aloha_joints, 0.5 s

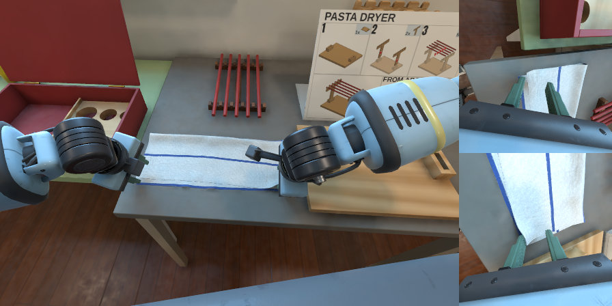R joints 127 38 -122 126 -123 70 19, 453 -177 34, 35 -7 -93, 91 -19 36, 39. L joints 101 45 -89 114 55 -74 -43, 521 174 34, 36 -8 -93, 83 -43 36, 40. Torso joints 387. Base. Head -8 53. Camera 195 -10 502, 60 -8 -80, -14 -99 0
[1.763, 0.787, -1.547, 1.994, 0.967, -1.289, -0.759, 0.36, 2.212, 0.669, -2.121, 2.206, -2.144, 1.225, 0.329, 0.35, 0.387, 0.000, 0.000, 0.000, -0.138, 0.924]

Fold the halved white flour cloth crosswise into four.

[1.801, 0.837, -1.556, 2.102, 0.988, -1.325, -0.711, 0.36, 2.245, 0.678, -2.099, 2.301, -2.121, 1.283, 0.382, 0.36, 0.388, 0.000, 0.000, 0.000, -0.139, 0.923]
